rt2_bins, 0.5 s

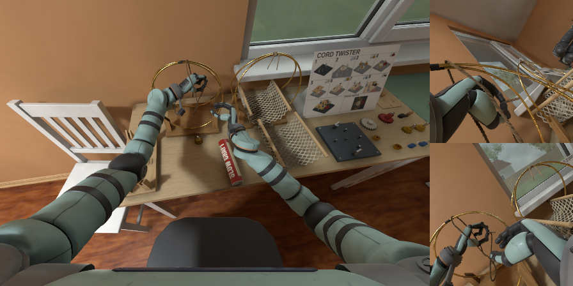R 558 1 941, 51 86 -9, 86 -50 10, 16, tips 13 25 104, 18 53 105, 3 53 105. L 688 38 954, 50 -71 -50, -29 41 -87, 0, tips 15 -32 91, 16 -43 92, 5 -38 53. Base. Head 0 50. Camera 133 0 1357, 54 0 -84, 0 -100 0

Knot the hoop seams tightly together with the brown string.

0 146 142 124 138 127 114 233 128 131 128 128 124 128 128 124 128 128 128 131 133 130 130 253 128 128 128 128 128 128 128 128 128 128 128 128 128 128
